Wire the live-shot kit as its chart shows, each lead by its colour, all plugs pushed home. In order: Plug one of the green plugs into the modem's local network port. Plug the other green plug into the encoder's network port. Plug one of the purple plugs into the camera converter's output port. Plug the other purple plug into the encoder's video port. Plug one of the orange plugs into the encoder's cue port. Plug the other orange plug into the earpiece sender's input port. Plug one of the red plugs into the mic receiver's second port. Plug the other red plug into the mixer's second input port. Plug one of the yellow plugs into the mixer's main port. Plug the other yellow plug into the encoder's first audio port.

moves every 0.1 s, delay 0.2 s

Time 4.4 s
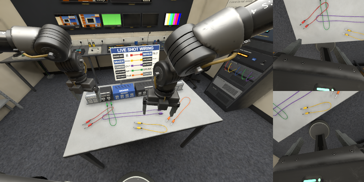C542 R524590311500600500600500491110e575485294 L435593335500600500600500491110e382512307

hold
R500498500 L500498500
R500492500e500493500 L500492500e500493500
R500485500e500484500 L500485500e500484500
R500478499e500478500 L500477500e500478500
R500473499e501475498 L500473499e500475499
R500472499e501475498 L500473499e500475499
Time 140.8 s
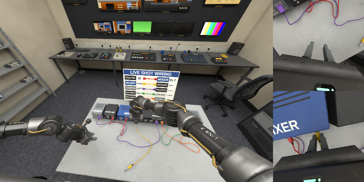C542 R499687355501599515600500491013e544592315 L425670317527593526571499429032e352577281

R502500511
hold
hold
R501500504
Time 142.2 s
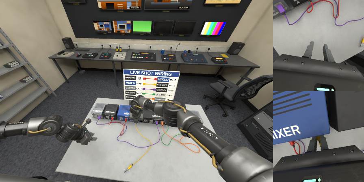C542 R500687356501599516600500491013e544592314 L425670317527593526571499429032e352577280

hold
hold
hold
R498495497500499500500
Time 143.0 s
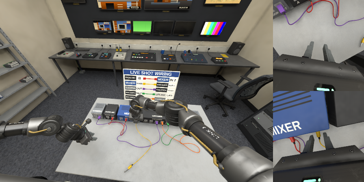C542 R499683352501599516600500493032e548590316 L425670317527593526571499429032e353577280

R495478454499471500500
R494488452499464500500
R494496455500461499500
R493502457500460500500
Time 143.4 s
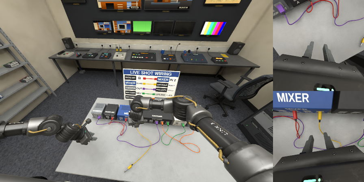C542 R497673336495599516596500529035e557586319 L425670317527593526571499429032e352577280

R493504458499460500500e505500500
R494505458499460500500e502499500
R494504459500460500500
R494504458500460500500
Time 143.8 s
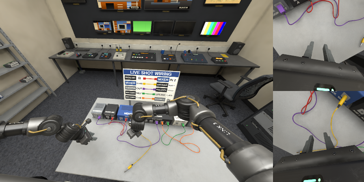C542 R494675317487599510560500580035e560586319 L425670317527593526571499429032e352577280

R493504459499461500500
R493504459499461500500
R494504459499460500500e488500499
R494505459500460500500e485500499
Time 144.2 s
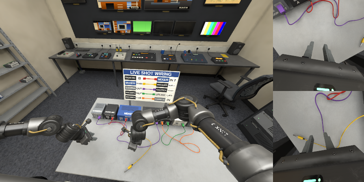C542 R492677300484599502509500600035e558587318 L425670317527593526571499429032e352577280

R494507459500461500500e481503497
R494513462499464500500e481508494
R495520467499469500500e483513492
R497523476500477500500e487515491
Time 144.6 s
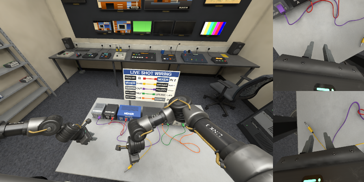C542 R489681284485599493457500590035e551589317 L425670317527593526571499429032e352577280

R499522487500487501500e495518491
R500516494e501516493
R500508499500499500500e503510496
R500502500
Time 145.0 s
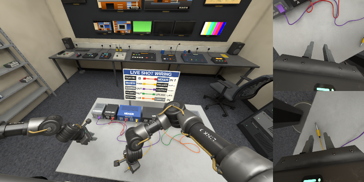C542 R489688279486598490443500582035e548595313 L425670317527593526571499429032e352577280

hold
hold
R501505500500499500500
R503512501
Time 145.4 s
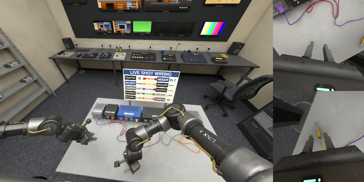C542 R489689279486599490443500582035e548596313 L425670317527593526571499429032e352577280

R503517501500499501500
R502519501500499501500
R501517500
R501513500e503512494
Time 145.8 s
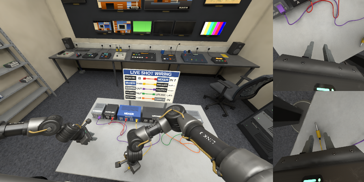C542 R489696279486598490441500581035e549600311 L425670317527593526571499429032e352577280

R500508500500500500500e505512494
R501505500e505510495
Re503506497
R500501500500500500465
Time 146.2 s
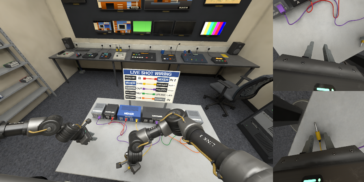C542 R489699279486598489441500581035e551604309 L425670317527593526571499429032e352577280

hold
R500500500
hold
hold
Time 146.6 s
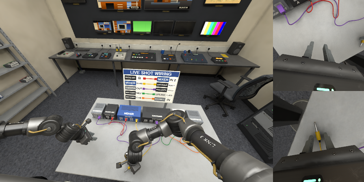C542 R489699279486598489441500581021e551605309 L425670317527593526571499429032e352577280

hold
R500498500
R500491500
R501481502500502500500
R504469506500508500500
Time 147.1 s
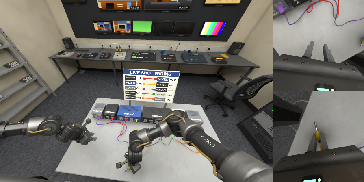C542 R489698279486598489441500581013e551604309 L425670317527593526571499429032e352577280

R507463511500515500500
R511466518500524500500
R514475524500531500500e521484510
R516485527500535500500
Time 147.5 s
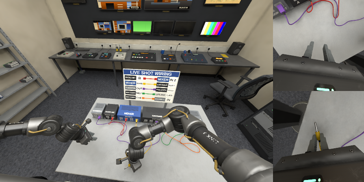C542 R491686283484598492454500589013e556598313 L425670317527593526571499429032e352577280

R516492528499537500500
R516496528499536500500
R516497528500536500500
R516498528500537499500
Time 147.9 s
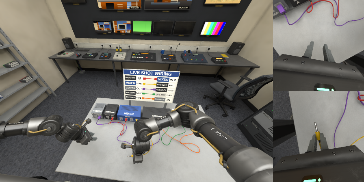C542 R497680293482598500501501600013e566595315 L425670317527593526571499429032e352577280

R516498527500537499500
R515498527500536500500
R516498528501536500500e507490504
R516498528501536500500e503483507
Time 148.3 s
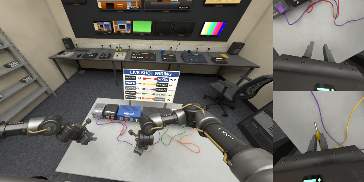C542 R504679305485599508550501587013e572596315 L425670317527593526571499429032e352577280

R516497528500536500500e502487505
R516498528500536500500e504495502
R516499530500537500500
R516502534500537500500
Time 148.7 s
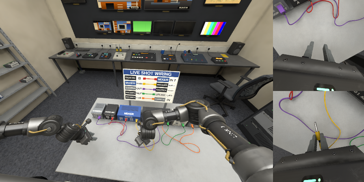C542 R510678316491598515586500551013e574591317 L425670317527593526571499429032e352577280

R516507538500535500500
R514514538500527500500
R511518537501519500500
R506516528501510500500
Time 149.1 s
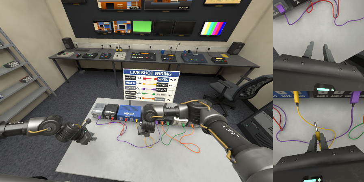C542 R516680331499599517600500504013e574592316 L425670317527593526571499429032e352577280

R503513519
R501507509
hold
R500500500500500500500
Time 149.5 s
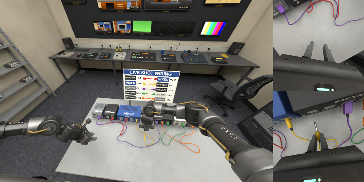C542 R519686341502599517600500491013e572594315 L425670317527593526571499429032e352577280

hold
hold
R500500504
R500500507
R501501509499500500500
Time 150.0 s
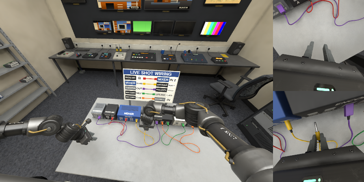C542 R519687341502599517600500491013e572594315 L425670317527593526571499429032e352577280

R501501508
R501501508
R500500507
R500500507
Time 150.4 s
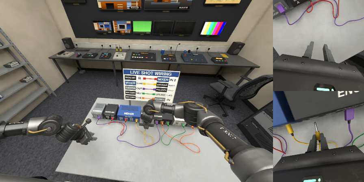C542 R519687345502599516600500491013e571594316 L425670317527593526571499429032e352577280

R501499507
R501500508
R501500508
R501500509
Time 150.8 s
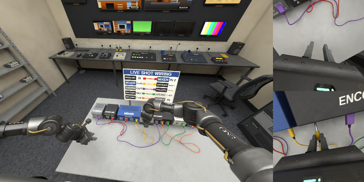C542 R519687347502599516600500491013e570593316 L425670317527593526571499429032e352577280

hold
hold
hold
R501501504
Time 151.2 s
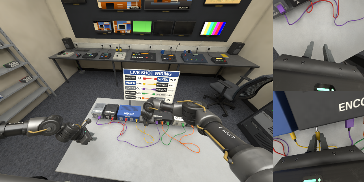C542 R519687349502599516600500490013e569593316 L425670317527593526571499429032e352577280

R501501508
R501501511
R501501511
R501501512
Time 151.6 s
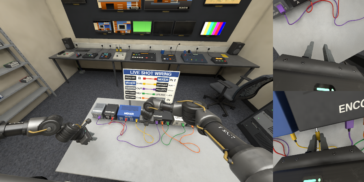C542 R520687351502599516600500491013e568593317 L425670317527593526571499429032e352577281

R502500514
R502500515
R502500513
R501500510
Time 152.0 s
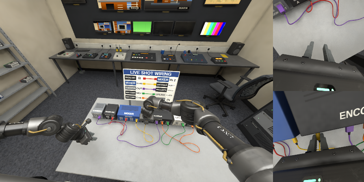C542 R520687354501599515600500491013e566592317 L425670317527593526571499429032e352577281

hold
hold
hold
R501500505
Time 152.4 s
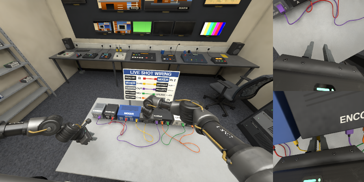C542 R520687356502599514600500491013e566592318 L425670317527593526571499429032e352577281

R500500502
R500500500
R500500499
hold
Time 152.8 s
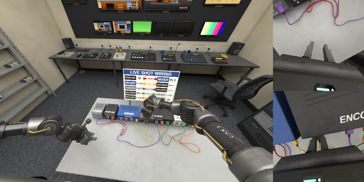C542 R520687354502599515600500491013e567592317 L425670317527593526571499429032e352577280

R500500499
hold
hold
R500500499500500500519
hold
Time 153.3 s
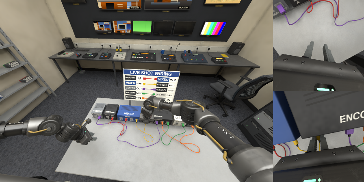C542 R520687354502599516600500491013e567593316 L425670317527593526571499429032e352577280

hold
hold
hold
hold
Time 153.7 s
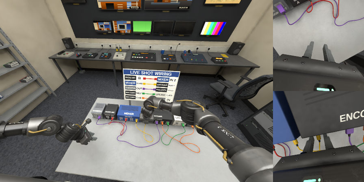C542 R520687354502599516600500491032e567593316 L425670317527593526571499429032e352577280

R500496497
R501488492
R505479485501499500500
R511472477501496500500
R522471469502493500503e540485501
R535474464503490500500
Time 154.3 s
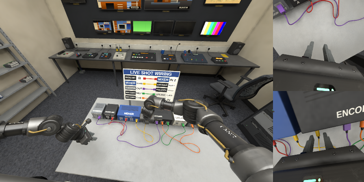C542 R521681350501599517600500492032e575590317 L425670317527593526571499429032e353577280

R546481461504487500500
R552489462504485500500
R555495463504484500500
R556499464504484500500
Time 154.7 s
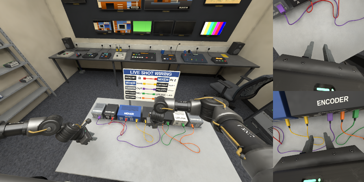C542 R535671336498598522600500507035e598586313 L425670317527593526571499429032e352577280

R556500464504484501500e572496455
R556499465505484502500 L500500500
R556499465505484502500
R556499465504484502500
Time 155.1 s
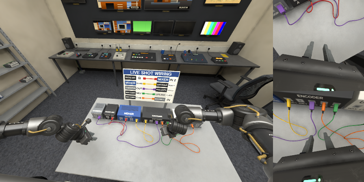C542 R557671321492596527596500529035e626585295 L425670317527593526571499429032e352577280

R553499467504485502500
R545498472504486502500
R535499478503489502500
R525499485502492501500
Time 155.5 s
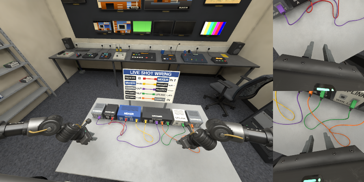C542 R579671308483594530587500548035e649581265 L425670317527593526571499429032e352577280

R515500491502495501500
R506500497
hold
R500500500
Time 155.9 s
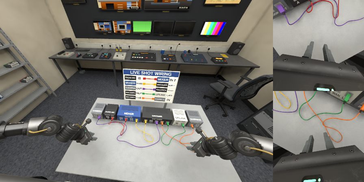C542 R589670302478593531582500557035e654577254 L425670317527593526571499429032e352577280

hold
hold
hold
hold
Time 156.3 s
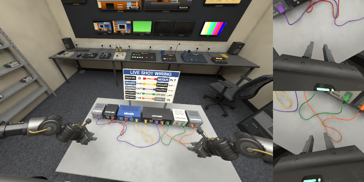C542 R589670302478592531582500557035e654577254 L425670317527593526571499429032e352577280

hold
hold
hold
hold
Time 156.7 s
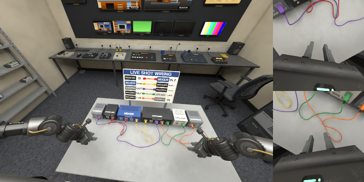C542 R589670302478593531582500557035e654577254 L425670317527593526571499429032e352577280

done
